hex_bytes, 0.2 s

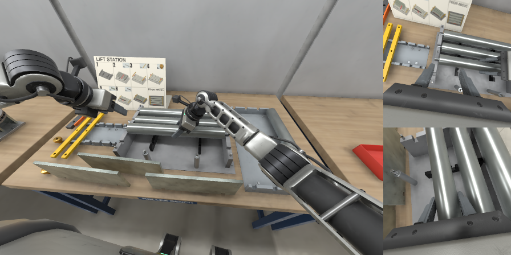R -70 422 388, -59 81 4, 8 1 100, 50. L -262 272 340, 7 84 55, 99 0 -13, 60. Base. Head 11 46. Camera 503, 0 72 70, 100 0 0

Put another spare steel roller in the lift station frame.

7D4806837800800800A3C800800800800800800756800800800800800
